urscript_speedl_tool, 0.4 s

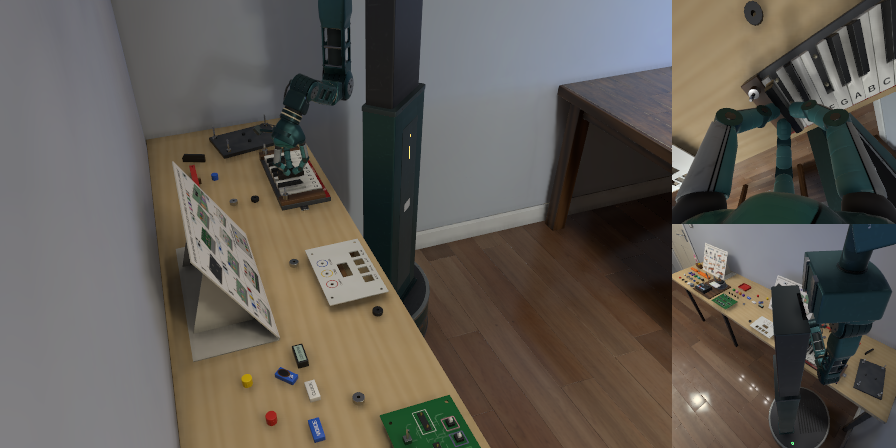R -160 852 1491, -1 100 3, 69 -2 72, 12, tips 0 -14 151, 14 8 152, -11 6 151. Base. Camera 954, -2 58 82, 100 3 0

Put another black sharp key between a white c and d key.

speedl(in_tool([0.000, 0.000, 0.000, 0.00, 0.00, 0.00]), a=5)
rq_move(255)
set_thumb([0.000, 0.000, 0.000])
set_index([0.000, 0.000, 0.000])
set_middle([0.000, 0.000, 0.000])
set_base([0.013, 0.000, 0.063])
